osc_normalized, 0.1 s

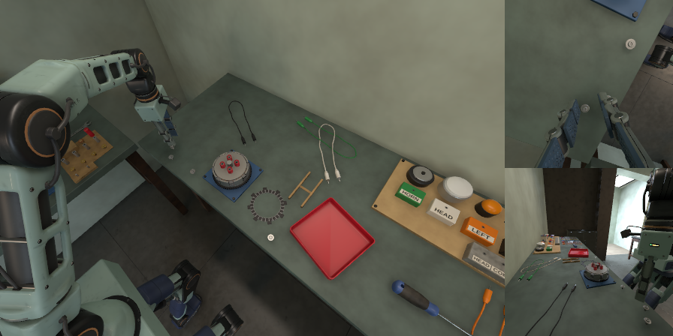R 482 345 98, -1 2 -100, -77 -64 -1, 33. Base. Camera 316 -253 689, 35 41 -84, 66 -75 -9

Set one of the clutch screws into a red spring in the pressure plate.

[-0.021, 0.077, -0.081, -0.006, -0.004, 0.057, 0.59, 0.000, 0.000, 0.000]
